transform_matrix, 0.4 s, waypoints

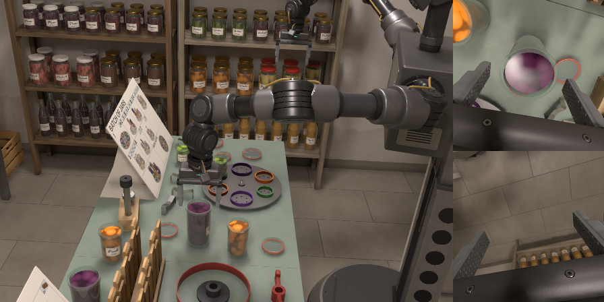R 501 -390 300, 0 0 -100, 98 19 0, 110. L 626 449 142, 0 0 -100, 97 23 0, 95. Base. Camera 279 1583 993, 20 -84 -50, -97 -26 4
right matrix: -0.191 0.982 0.002 0.501 0.982 0.191 0.002 -0.390 0.002 0.002 -1.000 0.300; gripper: 0.110
left matrix: -0.232 0.973 -0.001 0.626 0.973 0.232 0.001 0.449 0.001 -0.001 -1.000 0.142; gripper: 0.095
base: 0.000 0.000 0.000

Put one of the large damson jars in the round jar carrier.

left matrix: -0.232 0.973 0.001 0.628 0.973 0.232 0.001 0.447 0.000 0.001 -1.000 0.115
